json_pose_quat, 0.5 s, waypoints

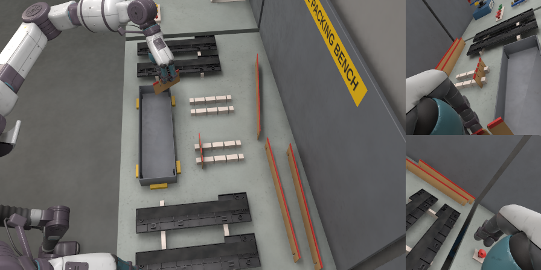R 559 -332 301, 0 0 -100, 100 0 0, 119, tips 21 -14 152, 30 130 154, 6 130 155. L 701 416 143, 5 -5 -100, -53 85 -7, 0, tips 21 -47 153, 29 -66 154, 5 -66 154. Base. Camera 749 -494 1048, 6 57 -82, 99 -11 0
{"right": {"position": [0.559, -0.332, 0.301], "rotation": [0.000, -0.707, -0.707, 0.000], "gripper": 0.119, "thumb": [0.021, -0.014, 0.152], "index": [0.030, 0.130, 0.154], "middle": [0.006, 0.130, 0.155]}, "left": {"position": [0.701, 0.416, 0.143], "rotation": [0.014, -0.274, 0.961, -0.033], "gripper": 0.000, "thumb": [0.021, -0.047, 0.153], "index": [0.029, -0.066, 0.154], "middle": [0.005, -0.066, 0.154]}, "base": [0.000, 0.000, 0.000]}

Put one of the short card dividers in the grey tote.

{"left": {"position": [0.643, 0.446, 0.135], "rotation": [0.001, -0.003, 1.000, -0.031], "thumb": [0.022, -0.059, 0.149], "index": [0.030, -0.058, 0.152], "middle": [0.006, -0.062, 0.152]}}
